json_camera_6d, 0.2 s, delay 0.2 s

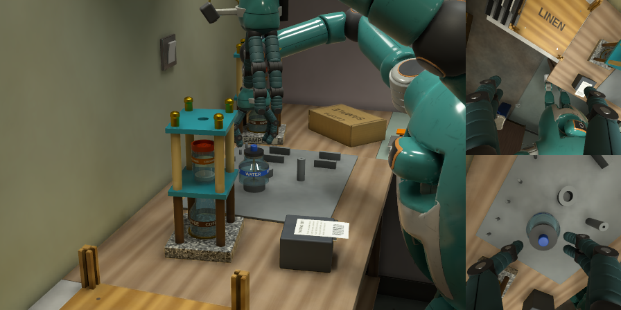R 56 -42 1720, 1 94 35, 92 -15 35, 64, tips 0 -41 146, 12 40 147, -12 40 146. L 37 -96 943, 1 94 34, -16 -34 93, 126, tips 0 75 145, 12 -74 147, -12 -74 147. Base. Camera 703, -1 -94 -34
{"right": {"position": [0.056, -0.042, 1.720], "rotation": [-0.384, -0.319, 0.867, 0.923, -0.147, 0.355], "gripper": 0.064, "thumb": [0.000, -0.041, 0.146], "index": [0.012, 0.040, 0.147], "middle": [-0.012, 0.040, 0.146]}, "left": {"position": [0.037, -0.096, 0.943], "rotation": [-0.987, 0.062, -0.145, -0.157, -0.336, 0.928], "gripper": 0.126, "thumb": [0.000, 0.075, 0.145], "index": [0.012, -0.074, 0.147], "middle": [-0.012, -0.074, 0.147]}, "base": [0.000, 0.000, 0.000]}

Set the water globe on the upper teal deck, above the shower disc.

{"right": {"position": [0.056, -0.007, 1.733], "rotation": [-0.384, -0.319, 0.866, 0.923, -0.147, 0.355], "gripper": 0.064, "thumb": [0.000, -0.041, 0.146], "index": [0.012, 0.040, 0.147], "middle": [-0.012, 0.041, 0.146]}, "left": {"position": [0.037, -0.096, 0.943], "rotation": [-0.987, 0.063, -0.145, -0.157, -0.336, 0.928], "gripper": 0.126, "thumb": [0.000, 0.075, 0.145], "index": [0.012, -0.074, 0.147], "middle": [-0.012, -0.074, 0.147]}, "base": [0.000, 0.000, 0.000]}
